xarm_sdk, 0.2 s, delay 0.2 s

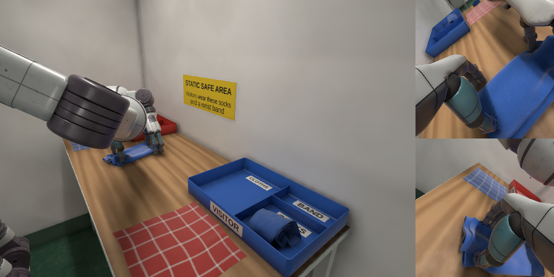R 506 66 32, 0 12 -99, 0 99 12, 71, tips 21 11 153, 29 103 155, 6 103 154. L 674 75 24, -1 7 -100, 1 100 7, 92, tips 21 -2 153, 30 -114 154, 6 -114 154. Base. Camera 282 -935 477, 55 75 -36, 81 -59 1
right.set_servo_cartesian([506.4, 66.2, 32.1, 172.9, -0.1, 180.0])
right.set_gripper_position(510)
right.move_thumb(21.0, 11.0, 152.8)
right.move_index(29.4, 103.0, 154.7)
right.move_middle(5.9, 102.7, 154.5)
left.set_servo_cartesian([674.5, 75.1, 24.5, 176.2, -0.4, 179.7])
left.set_gripper_position(656)
left.move_thumb(21.4, -1.8, 153.3)
left.move_index(30.1, -114.0, 154.5)
left.move_middle(5.8, -114.1, 154.3)
base.move(0.0, 0.0, 0.0)

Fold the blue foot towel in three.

right.set_servo_cartesian([505.2, 68.8, 46.4, 174.5, 0.0, 182.6])
right.set_gripper_position(84)
right.move_thumb(23.9, 50.2, 147.1)
right.move_index(29.4, 75.9, 151.1)
right.move_middle(6.0, 85.1, 151.9)
left.set_servo_cartesian([672.3, 79.8, 44.4, 176.9, -0.2, 180.4])
left.set_gripper_position(432)
left.move_thumb(21.5, -19.5, 153.1)
left.move_index(30.0, -97.2, 154.4)
left.move_middle(5.8, -98.4, 154.3)
base.move(0.0, 0.1, 0.0)
